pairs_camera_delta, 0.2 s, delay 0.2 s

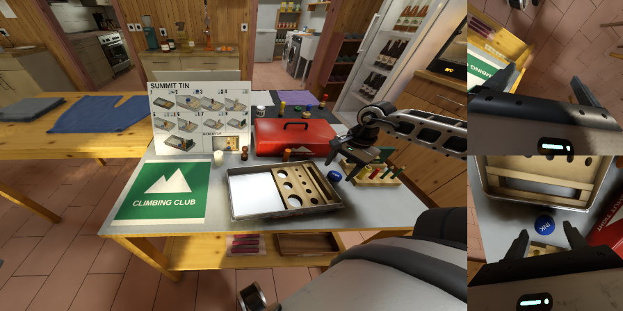R 362 49 538, 0 73 68, -48 -60 64, 69. L -425 185 217, 0 73 68, -91 28 -30, 110. Base. Head -24 43. Camera 472, 0 -73 -68

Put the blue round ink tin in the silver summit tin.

R: position x=+1 y=+12 z=+11 grip=+1 | L: position x=+0 y=+0 z=+0 | base forward=+0 left=+0 turn_left=+0.0
